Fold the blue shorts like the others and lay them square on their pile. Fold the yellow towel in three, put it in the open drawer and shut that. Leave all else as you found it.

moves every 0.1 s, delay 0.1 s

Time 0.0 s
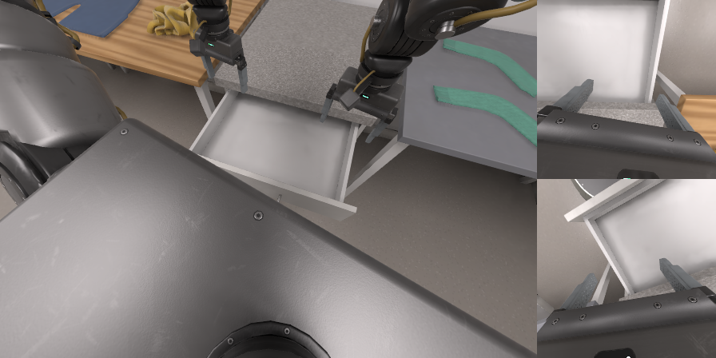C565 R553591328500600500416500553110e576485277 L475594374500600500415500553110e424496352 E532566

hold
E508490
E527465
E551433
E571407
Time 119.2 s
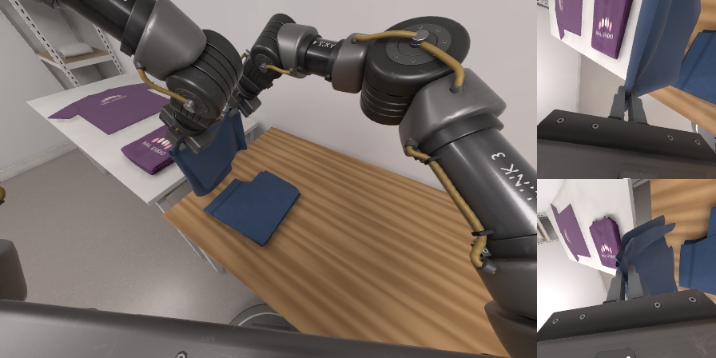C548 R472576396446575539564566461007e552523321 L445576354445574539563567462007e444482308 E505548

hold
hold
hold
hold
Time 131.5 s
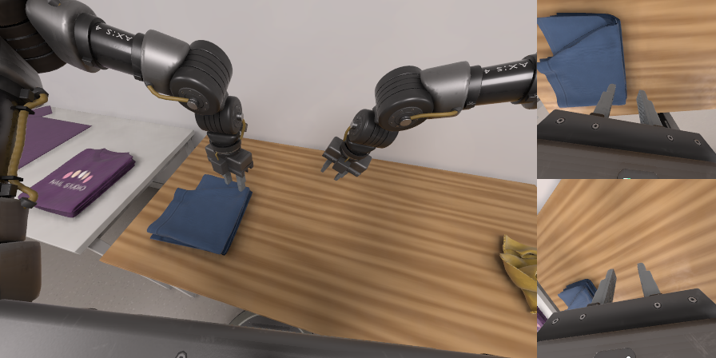C548 R555606354489595530582525449038e610514311 L481600338501600499584499445038e422506325 E505548

B500500428
B500500425
B500500423
B500500420
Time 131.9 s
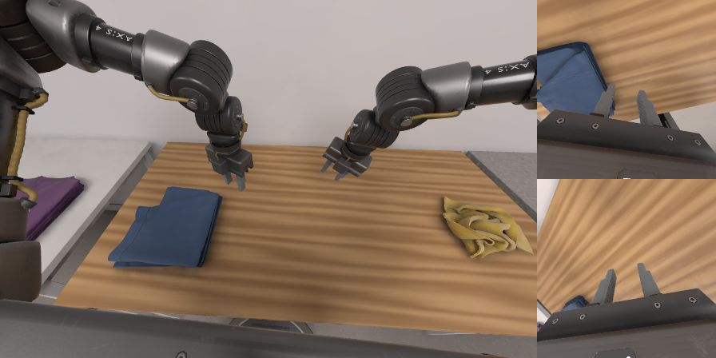C548 R555606354489595530582525449038e610514311 L481600337500600499584499445038e422506325 E505548

B500500418
B500500416
B500500414
B499500413
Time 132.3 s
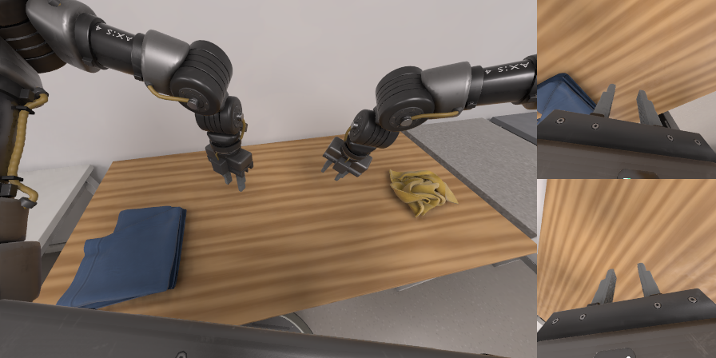C548 R555606354489595530582525449038e610514311 L481600338500600499584499445038e421506324 E505548

B499500413
L500500499 B500500410
B500500410
B500500410
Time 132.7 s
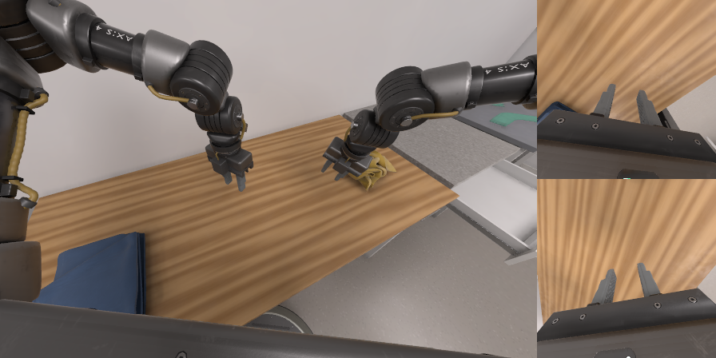C548 R555606354489595530582526449038e610514312 L481600338500600500584499445038e421506324 E505548

B500500410
B500500410
L500499499 B500500412
B500500413
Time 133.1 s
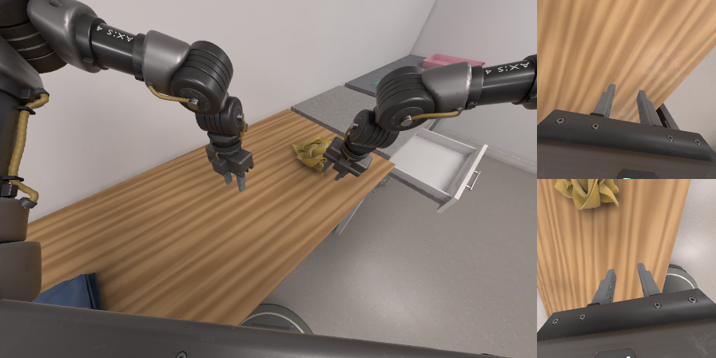C548 R555606354489595530582526449038e610514311 L481600337500600499584499445038e421506324 E505548

B500500414
B499500417
B499500417
B500500420
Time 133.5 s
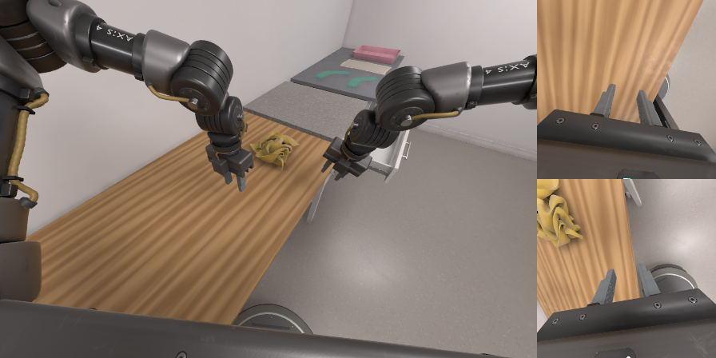C548 R555606354489595530582525449038e610514311 L481600337500600499584499445038e422506324 E505548

B500500423
B500500427
B500500430
B500500433
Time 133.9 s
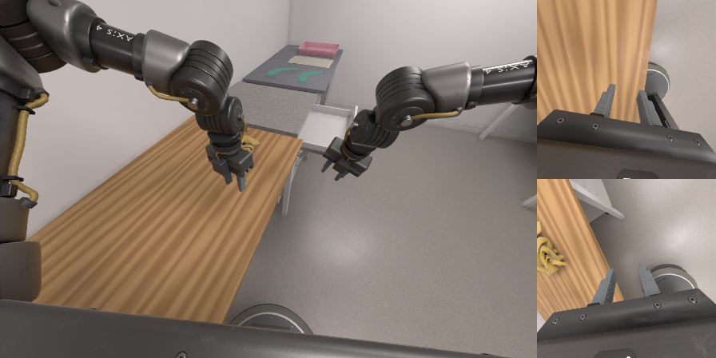C548 R555606354489595530582526449038e610514311 L481600337500600499584499445038e422506325 E505548

B500500437
B500500440
L499500500 B500500443
R499500500 B500499449
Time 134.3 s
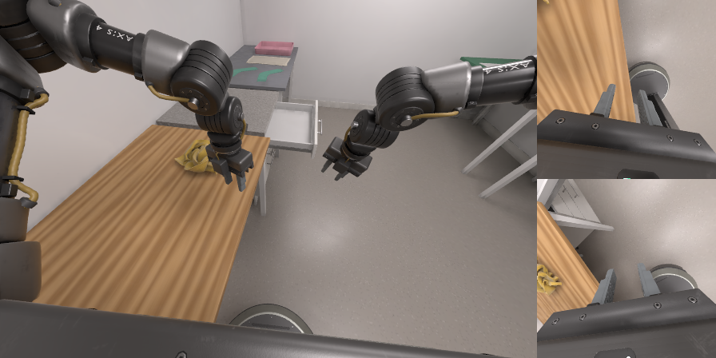C548 R555606354489595530582526449038e611514310 L481600337500600499584499445038e423506325 E505548

B500499454
B500499457
B500499462
B500499467
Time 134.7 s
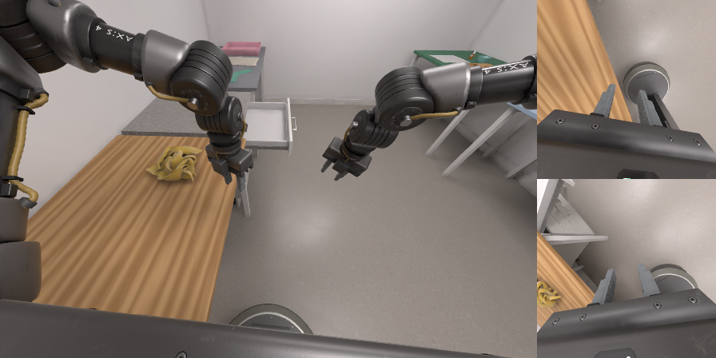C548 R555606354489595530582526449038e611514310 L481600338500600500584499445038e423506326 E505548

L499500499 B500499472
B500499477
R499499500 B499499482
R498499501 B499499487
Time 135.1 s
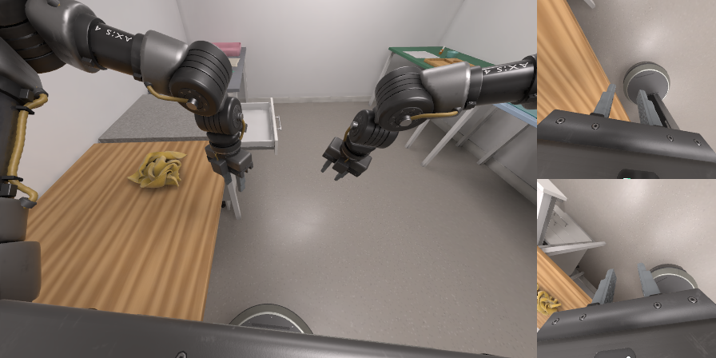C548 R555606354489595530582526449038e612514309 L481600337500600500584499445038e424506326 E505548

L499499500 B500499492
R499500500
B505499500
B512499501
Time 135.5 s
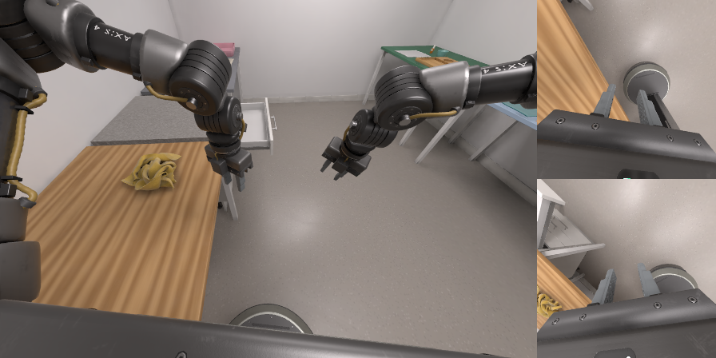C548 R555606354489595530582526449038e612514308 L481600337500600500584499445038e424506327 E505548

L500501501 B520500503
B526500506
B534500506
B541500505
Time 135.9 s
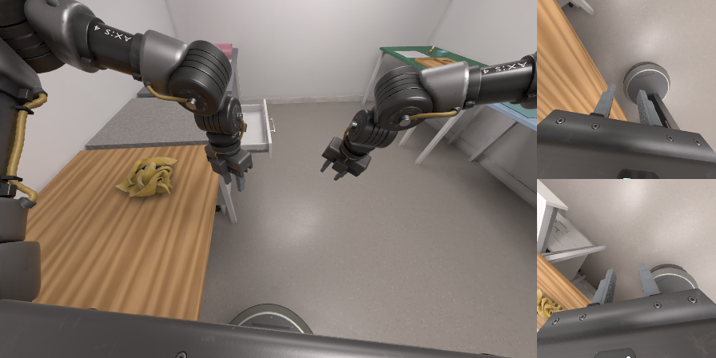C548 R555606354489595530582526449038e612514307 L481600338500600500584499445038e424506325 E505548

B547500506
B553501506
B558501506
B563501505
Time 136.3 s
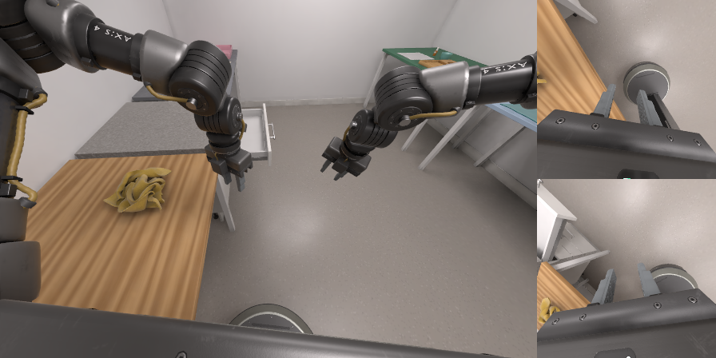C548 R555606354489595530582526449038e612514305 L481600338500600500584500445038e424506324 E505548

B566501503
B570501503
B573501502
B574501502
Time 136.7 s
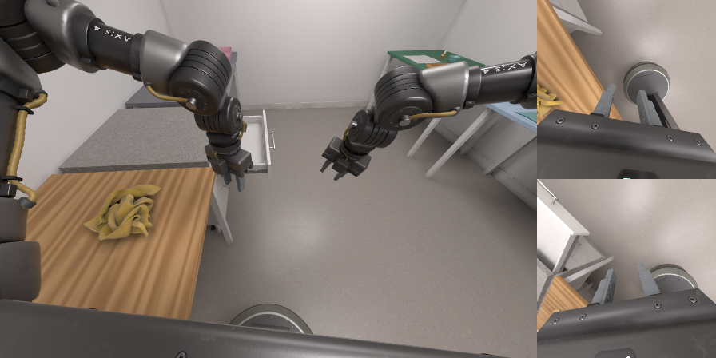C548 R555606354489595530582526449038e612514305 L481600338500600500584499445038e424506323 E505548

B574501501
B574501501
B575501500
B571501499
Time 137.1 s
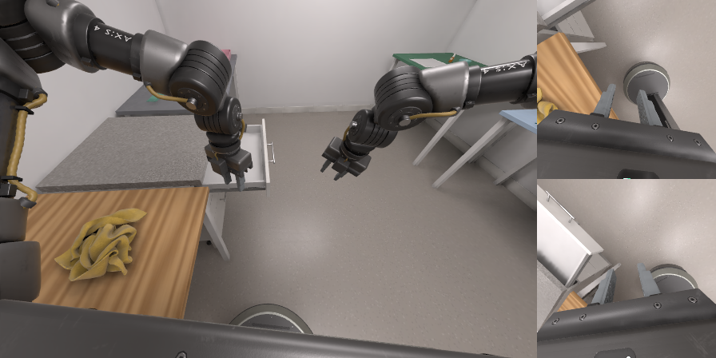C548 R555606354489595530582526449038e612514305 L481600338500600500584499445038e424506323 E505548

B569501499
B567500499
B563500499
B558500499
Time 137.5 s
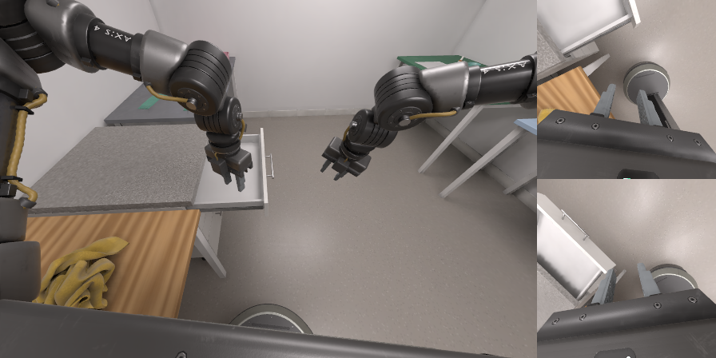C548 R555606354489595530582525449038e612514305 L481600337500600499584499445038e424506323 E505548

B553500500
B549500500
B542500501
B535500501
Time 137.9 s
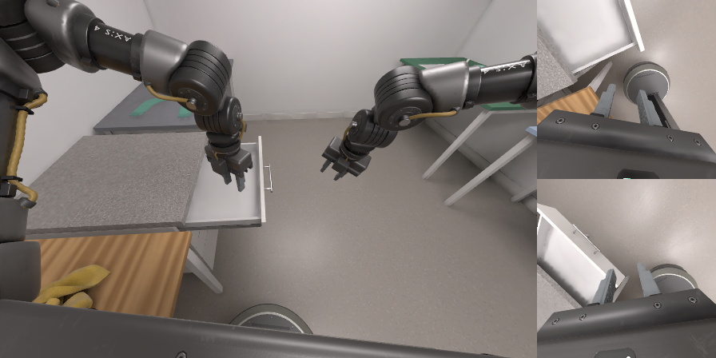C548 R555606354489595530582525449038e612514306 L481600337500600499584499445038e424506324 E505548

B528500500
B521500500
B513500500
hold
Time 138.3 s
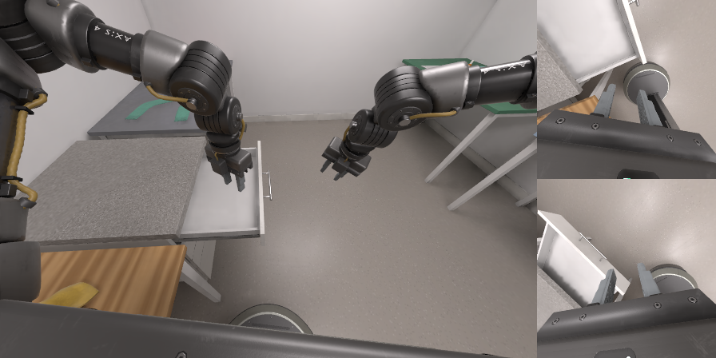C548 R555606354489595530582525449038e612514307 L481600337500600499584499445038e424506326 E505548

B501500502
B500500508
B501500515
B502500522
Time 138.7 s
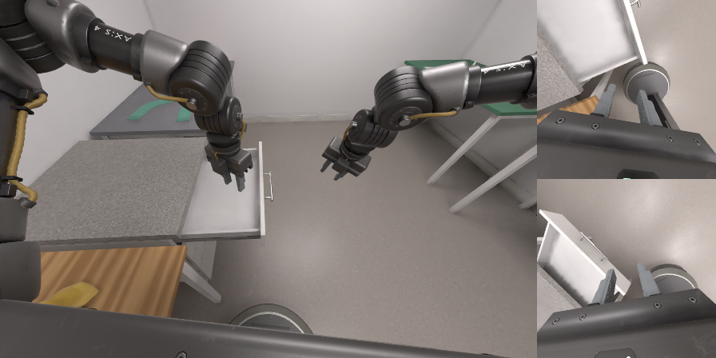C548 R555606354489595530582526449038e612514308 L481600338500600500584500445038e425506328 E505548

B503500528
R499500501 B504501534
L499500499 B504501541
B505501545
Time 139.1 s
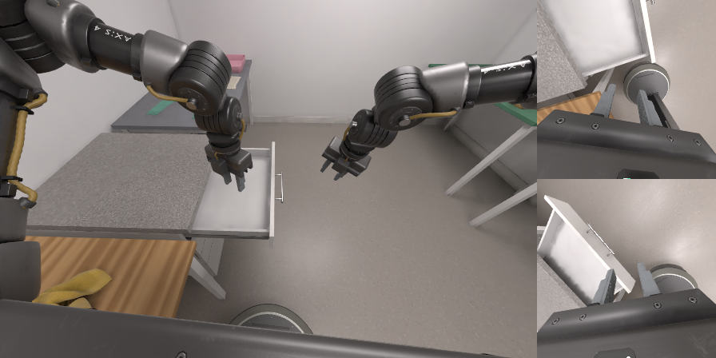C548 R555606354489595530582526449038e613514306 L481600337500600500584499445038e426506328 E505548

R499500500 B505501551
B506501556
L499500500 B506501561
R498499500 B507501565
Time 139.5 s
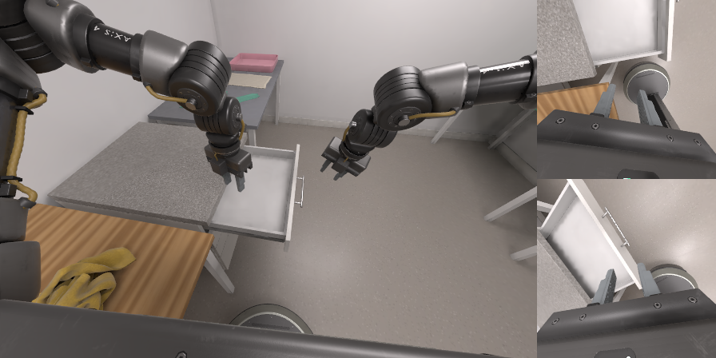C548 R555606354489595530582526449038e613514306 L481600337500600500584499445038e426506328 E505548

B507501570
L499499500 B507501573
B507501578
B508501580
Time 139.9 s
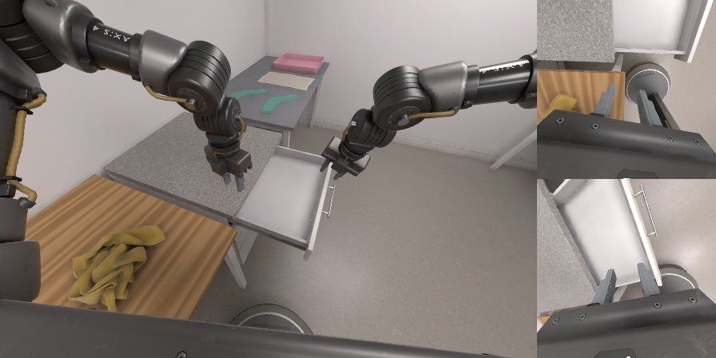C548 R554606354489595530582526449038e614514305 L480600337500600500583499445038e427506329 E505548

B508501581
B509501585
B509501587
B509501586
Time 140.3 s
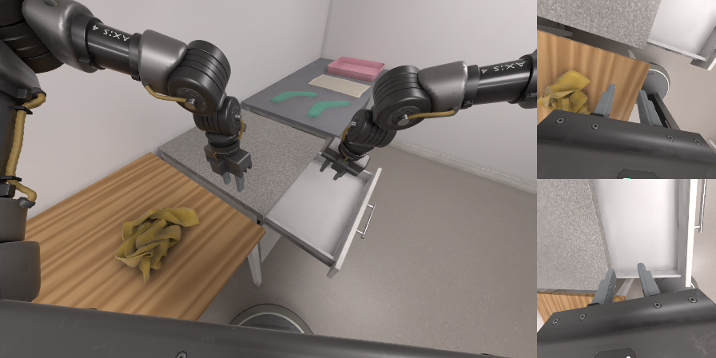C548 R554606354489595530582526449038e614514305 L480600337500600500584499445038e427506329 E505548

B508501588
L499500499 B508501587
B508501587
B508502586
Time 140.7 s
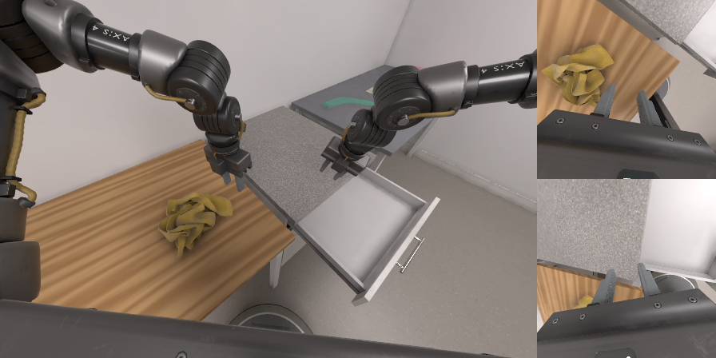C548 R554606354489595530582525449038e614514305 L480600337500600499584499445038e427506329 E505548

B508502585
B508502582
B508501579
B508501578
